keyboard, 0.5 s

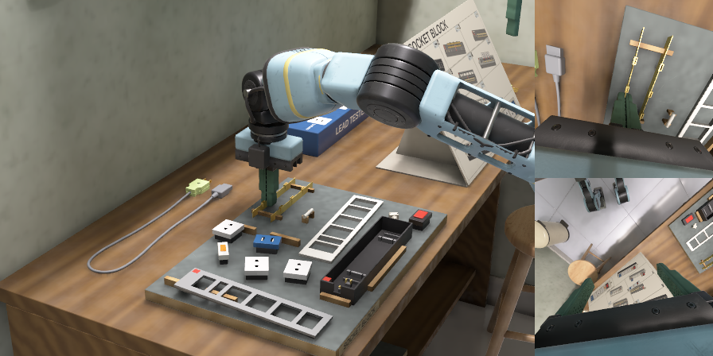R 474 409 1512, 0 100 0, -85 0 -52, 110. L 0 699 1410, 0 100 1, 87 0 -49, 0. Base. Camera 733, 0 42 91, 100 0 0

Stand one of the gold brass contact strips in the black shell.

L> d1 r23 s1 x1
